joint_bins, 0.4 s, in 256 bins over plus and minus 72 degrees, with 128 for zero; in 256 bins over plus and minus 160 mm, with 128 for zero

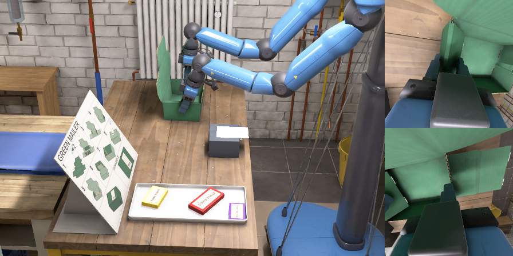R joints 5 30 79 0 -103 1, 628 -267 83, 11 -1 -99, -11 -99 0, 0. L joints -24 32 69 4 -79 20, 644 -58 61, 32 -21 -92, -11 -98 19, 42. Torso joints 744. Base. Camera 644 1732 1008, -2 -86 -51, -100 2 0

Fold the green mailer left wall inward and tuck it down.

128 128 127 128 129 128 0 122 129 120 107 136 133 25 128 128 128 128
